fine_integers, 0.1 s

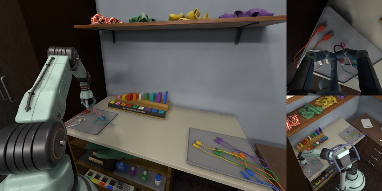R 514 364 63, -1 0 -100, 12 -99 0, 2, tips 0 -3 132, 11 6 132, -10 5 133. Base. Camera -144 -360 551, 85 35 -40, 38 -93 0
51427,36353,6340,31309,1963,-117,159,0,-275,13155,1064,569,13197,-1032,521,13264,0,0,0

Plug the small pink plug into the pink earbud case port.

51417,36336,6334,31306,1962,-121,0,0,-146,13077,869,490,13099,-733,415,13108,2,-15,0
